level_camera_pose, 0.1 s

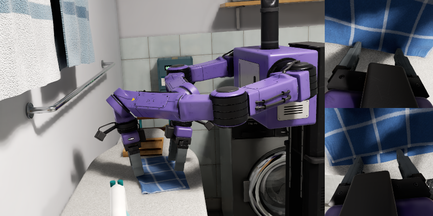R 14 443 1115, -20 98 -4, -20 0 98, 80. L -110 442 1095, 13 99 3, 22 0 -98, 80. Base. Camera 612, -2 23 97, 100 7 0
R503611529480598496480500598080 L473611524513599503522500402080 B500500500

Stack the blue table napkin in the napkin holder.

R503613529480598496480500598080 L472613524513599503521500402080
